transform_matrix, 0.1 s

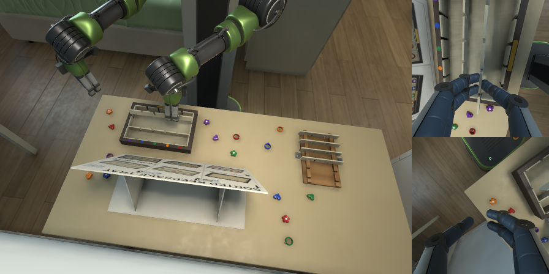R 323 -381 114, -1 0 -100, 53 85 0, 22, tips 0 -20 146, 12 19 146, -12 19 146. L 367 -82 72, 12 -3 -99, -99 2 -13, 0, tips 0 8 144, 12 -8 145, -12 -7 146. Base. Camera 797 56 730, -48 -3 -88, -11 99 3
right matrix: -0.846 0.534 -0.006 0.323 0.534 0.846 0.004 -0.381 0.007 0.000 -1.000 0.114; gripper: 0.022; thumb: 0.000 -0.020 0.146; index: 0.012 0.019 0.146; middle: -0.012 0.019 0.146
left matrix: -0.022 -0.992 0.125 0.367 -0.999 0.019 -0.029 -0.082 0.027 -0.125 -0.992 0.072; gripper: 0.000; thumb: 0.000 0.008 0.144; index: 0.012 -0.008 0.145; middle: -0.012 -0.007 0.146
base: 0.000 0.000 0.000

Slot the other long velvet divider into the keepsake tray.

right matrix: -0.846 0.534 -0.006 0.323 0.534 0.846 0.003 -0.381 0.007 -0.001 -1.000 0.114
left matrix: -0.020 -0.993 0.120 0.367 -0.999 0.014 -0.044 -0.082 0.042 -0.121 -0.992 0.065; thumb: 0.000 -0.008 0.136; index: 0.012 0.007 0.138; middle: -0.012 0.009 0.138
